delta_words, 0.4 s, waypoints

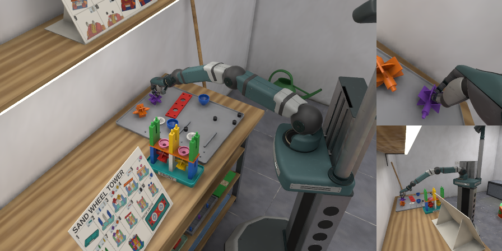R -133 1268 1688, -15 98 14, -71 -21 67, 0, tips 16 40 124, 16 52 125, 7 43 72. Base. Camera 1332, 2 66 75, 100 -3 0

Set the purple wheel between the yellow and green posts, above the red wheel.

R right 4 up 36 away 3 tipnear 1 cw 3 tipleft 2t501512496i502489495m500500497 B500500500
